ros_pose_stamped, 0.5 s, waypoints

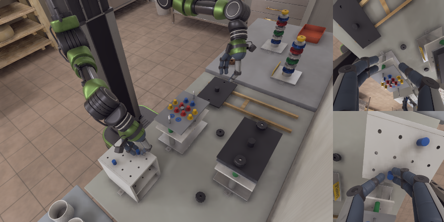R 574 -367 169, 0 0 -100, -94 -34 0, 15, tips 0 -16 146, 12 15 147, -12 15 147. L 667 85 254, -9 -20 -98, 81 -58 4, 43, tips 0 31 145, 12 -29 147, -12 -29 146. Base. Camera 952 -577 800, -49 48 -73, 77 64 -9
right_pose: {position: {x: 0.5738, y: -0.3672, z: 0.1687}, orientation: {x: -0.818, y: 0.575, z: 0.001, w: 0.002}}
right_gripper: {position: 0.0145}
right_thumb: {thumb_x: 0.0000, thumb_y: -0.0163, thumb_z: 0.1456}
right_index: {index_x: 0.0115, index_y: 0.0153, index_z: 0.1468}
right_middle: {middle_x: -0.0115, middle_y: 0.0154, middle_z: 0.1467}
left_pose: {position: {x: 0.6666, y: 0.0848, z: 0.2540}, orientation: {x: 0.886, y: 0.451, z: -0.085, w: 0.068}}
left_gripper: {position: 0.0432}
left_thumb: {thumb_x: 0.0000, thumb_y: 0.0310, thumb_z: 0.1451}
left_index: {index_x: 0.0115, index_y: -0.0294, index_z: 0.1465}
left_middle: {middle_x: -0.0115, middle_y: -0.0291, middle_z: 0.1461}
base: {forward: 0.0000, left: 0.0000, turn_left: 0.000}

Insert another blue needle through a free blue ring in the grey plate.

right_pose: {position: {x: 0.5745, y: -0.3670, z: 0.1956}, orientation: {x: -0.818, y: 0.575, z: 0.001, w: 0.003}}
right_gripper: {position: 0.0000}
right_thumb: {thumb_x: 0.0000, thumb_y: -0.0110, thumb_z: 0.1448}
right_index: {index_x: 0.0115, index_y: 0.0101, index_z: 0.1461}
right_middle: {middle_x: -0.0115, middle_y: 0.0101, middle_z: 0.1460}
left_pose: {position: {x: 0.6666, y: 0.0847, z: 0.2539}, orientation: {x: 0.886, y: 0.451, z: -0.085, w: 0.068}}
left_gripper: {position: 0.0435}
left_thumb: {thumb_x: 0.0000, thumb_y: 0.0312, thumb_z: 0.1451}
left_index: {index_x: 0.0115, index_y: -0.0298, index_z: 0.1466}
left_middle: {middle_x: -0.0115, middle_y: -0.0286, middle_z: 0.1462}
base: {forward: 0.0001, left: 0.0000, turn_left: 0.000}
